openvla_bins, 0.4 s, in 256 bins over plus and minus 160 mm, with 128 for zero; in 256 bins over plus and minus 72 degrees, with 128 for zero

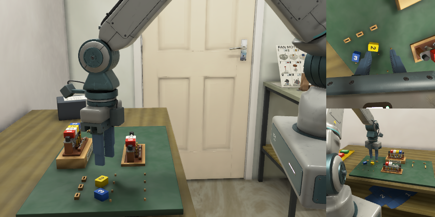R -131 107 706, 0 97 25, 27 -24 93, 38. Base. Camera 354, 0 -97 -25

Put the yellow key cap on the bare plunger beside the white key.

124 143 120 128 144 133 89 128 128 128
